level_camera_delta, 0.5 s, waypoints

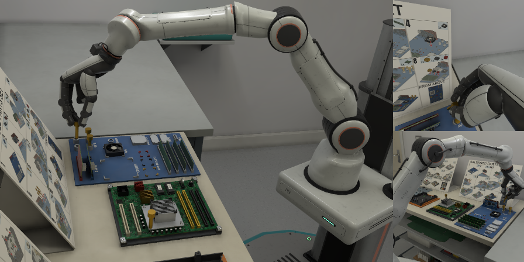R -257 682 1206, 2 95 -31, -88 17 44, 6, tips 22 53 176, 34 82 178, 8 79 178, -14 61 79, -31 60 72. Base. Camera 791, 5 49 87, 99 -11 0

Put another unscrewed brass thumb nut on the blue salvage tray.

R497525502500500501494t501515496i498491497m500493497r500500500l501500500 B500500500
